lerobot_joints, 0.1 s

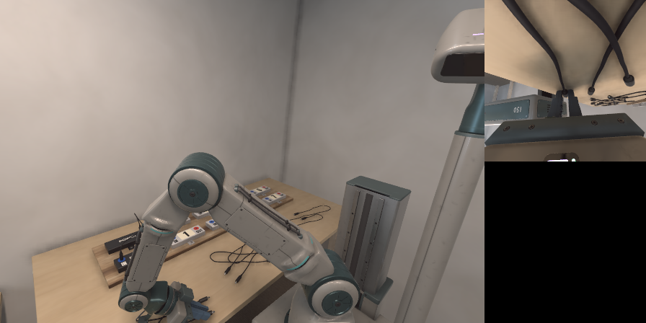R joints 38 45 -6 114 -17 69 -13, 233 -258 15, -73 24 -64, -31 -95 0, 11. Torso joints 516. Base. Camera 504 187 646, -63 -72 -30, -76 65 4
{"j1.pos": 37.9, "j2.pos": 44.9, "j3.pos": -6.0, "j4.pos": 113.8, "j5.pos": -16.5, "j6.pos": 68.7, "j7.pos": -13.0, "grip.pos": 10, "t1.pos": 516.2, "forward.pos": 0.0, "left.pos": 0.0, "turn_left.pos": 0.0}

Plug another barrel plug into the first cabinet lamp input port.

{"j1.pos": 37.8, "j2.pos": 43.4, "j3.pos": -6.2, "j4.pos": 114.2, "j5.pos": -16.6, "j6.pos": 69.0, "j7.pos": -13.1, "grip.pos": 0, "t1.pos": 516.1, "forward.pos": 0.1, "left.pos": 0.0, "turn_left.pos": 0.0}
